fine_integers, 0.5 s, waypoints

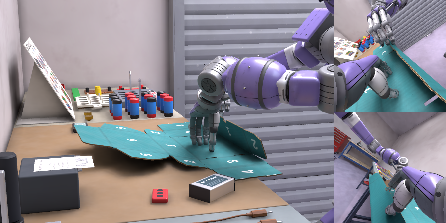R 472 -53 903, 17 56 -81, 23 77 59, 56, tips 3 9 124, 21 79 126, 4 79 125, -12 80 122. L 550 30 838, 0 0 -100, 0 100 0, 47, tips 17 -17 125, 22 -80 126, 4 -77 125, -12 -77 122. Base. Camera 945 1240 1197, -22 -95 -21, -97 23 -1
47189,-5258,90328,4252,28687,9358,5581,325,851,12367,2094,7947,12555,410,7918,12534,-1240,7981,12170,55041,3020,83757,-3,31383,-73,4668,1715,-1656,12454,2177,-7981,12581,404,-7666,12491,-1234,-7744,12167,0,0,0

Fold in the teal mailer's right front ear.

44229,-10612,89928,3500,28806,9918,5131,1466,1378,12467,2092,7949,12556,409,7844,12487,-1244,7960,12165,54955,3205,82339,6,31442,42,4324,1635,-1876,12445,2168,-7674,12478,367,-7732,12526,-1236,-7698,12164,-9,-1,-2
